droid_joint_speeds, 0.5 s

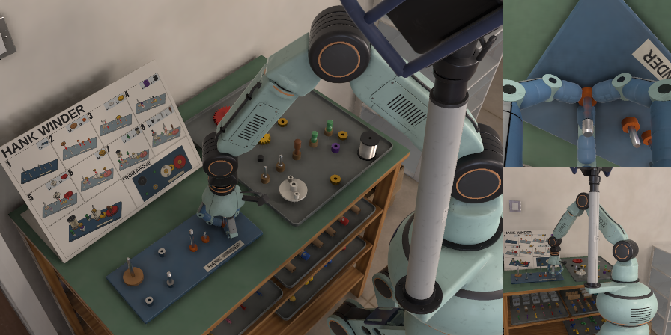R joints -43 37 105 -11 32 -49, 332 337 11, -1 0 -100, -19 98 0, 12, tips 0 -14 132, 13 6 132, -12 6 132. Torso joints 252. Base. Camera -310 821 1162, 49 -43 -76, -66 -75 0

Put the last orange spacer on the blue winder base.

[0.00, -0.03, 0.01, 0.01, 0.03, -0.01, 0.83, 0.000, -0.024, 0.005, 0.027, 0.017, 0.010, -0.027, 0.013, 0.008, 0.000, 0.000, 0.000, 0.000]
